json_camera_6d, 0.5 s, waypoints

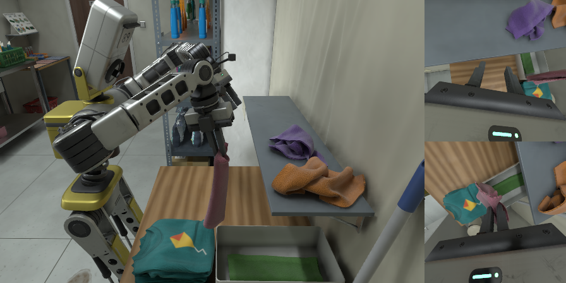R 19 23 738, 26 87 42, 94 -12 -32, 8. L 80 -129 978, 60 79 12, -38 42 -83, 43. Base. Camera 1559, -1 -89 -45
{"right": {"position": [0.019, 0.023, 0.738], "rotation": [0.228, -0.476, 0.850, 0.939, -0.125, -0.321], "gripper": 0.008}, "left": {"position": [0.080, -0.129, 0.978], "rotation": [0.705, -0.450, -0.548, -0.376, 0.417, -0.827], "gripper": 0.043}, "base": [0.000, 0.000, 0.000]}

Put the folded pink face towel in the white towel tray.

{"right": {"position": [0.046, 0.060, 0.687], "rotation": [0.022, -0.445, 0.895, 0.934, -0.310, -0.177], "gripper": 0.006}, "left": {"position": [0.123, -0.103, 0.914], "rotation": [0.695, -0.496, -0.521, -0.332, 0.422, -0.844], "gripper": 0.043}, "base": [0.000, 0.000, 0.000]}
